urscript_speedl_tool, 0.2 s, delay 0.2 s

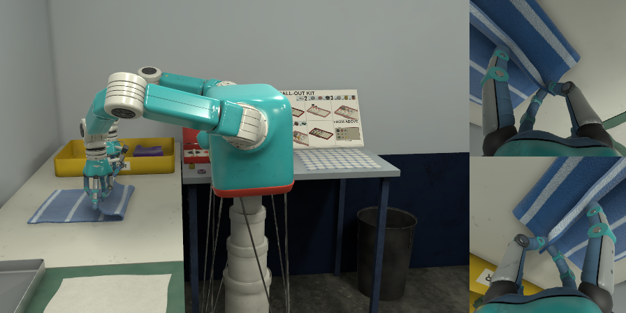R -436 506 1622, 1 100 -1, -100 1 -10, 0, tips 0 -8 120, 75 0 122, 0 6 119, -76 0 121. L -409 502 1370, 1 100 -1, 100 -1 9, 0, tips 0 4 123, 76 0 122, 0 -9 121, -85 0 118. Base. Camera 573, 0 26 97, 100 0 0

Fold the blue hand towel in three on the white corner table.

speedl(in_tool([0.001, 0.053, 0.074, 0.00, 0.00, 0.00]), a=5) # right
rq_move(255) # right
set_thumb([0.000, 0.000, 0.000]) # right
set_index([0.000, 0.000, 0.000]) # right
set_middle([0.000, 0.000, 0.000]) # right
set_ring([0.000, 0.000, 0.000]) # right
speedl(in_tool([-0.002, -0.049, 0.072, 0.00, 0.00, 0.00]), a=5) # left
rq_move(255) # left
set_thumb([0.000, 0.000, 0.000]) # left
set_index([0.000, 0.000, 0.000]) # left
set_middle([0.000, 0.000, 0.000]) # left
set_ring([0.000, 0.000, 0.000]) # left
set_base([0.000, 0.000, 0.00])
